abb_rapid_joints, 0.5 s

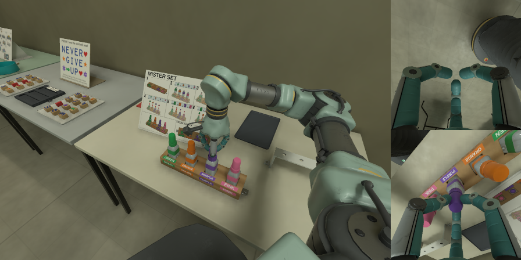R joints 79 61 -69 121 -135 129 -128, 410 -304 151, 0 0 -100, 78 -63 1, 18, tips 0 -17 144, 15 8 145, -14 10 144. L joints 95 59 -77 122 -126 129 -83, 398 287 206, 0 0 -100, -19 -98 0, 15, tips 0 16 132, 14 -8 132, -14 -8 132. Torso joints 289. Base. Camera 98 -44 575, 66 -40 -64, -52 -86 0
T_ROB_R: MoveAbsJ [79.3,60.8,-69.0,121.0,-135.1,128.7,-128.1], vmax, fine, tool0;
T_ROB_R: g_MoveTo 18.4;
T_ROB_R: Set_thumb [0.0,-17.1,144.4];
T_ROB_R: Set_index [14.7,8.4,144.7];
T_ROB_R: Set_middle [-14.4,10.2,144.4];
T_ROB_L: MoveAbsJ [94.5,59.5,-77.2,122.3,-125.7,129.1,-83.0], vmax, fine, tool0;
T_ROB_L: g_MoveTo 15.2;
T_ROB_L: Set_thumb [0.0,15.5,132.2];
T_ROB_L: Set_index [13.8,-7.5,132.5];
T_ROB_L: Set_middle [-13.6,-7.5,132.4];
Set_torso [289.4];
Set_base [0.0,0.0,0.0];

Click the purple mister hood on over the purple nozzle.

T_ROB_R: MoveAbsJ [77.9,60.8,-69.2,121.1,-135.5,127.3,-127.4], vmax, fine, tool0;
T_ROB_R: g_MoveTo 13.8;
T_ROB_R: Set_thumb [0.0,1.9,132.9];
T_ROB_R: Set_index [-9.8,-5.6,126.2];
T_ROB_R: Set_middle [8.7,-5.3,126.9];
T_ROB_L: MoveAbsJ [94.5,59.4,-77.3,122.2,-125.7,129.1,-83.0], vmax, fine, tool0;
T_ROB_L: g_MoveTo 15.7;
T_ROB_L: Set_thumb [0.0,15.3,132.3];
T_ROB_L: Set_index [13.7,-7.4,132.6];
T_ROB_L: Set_middle [-13.8,-7.7,132.6];
Set_base [0.2,-0.1,0.0];
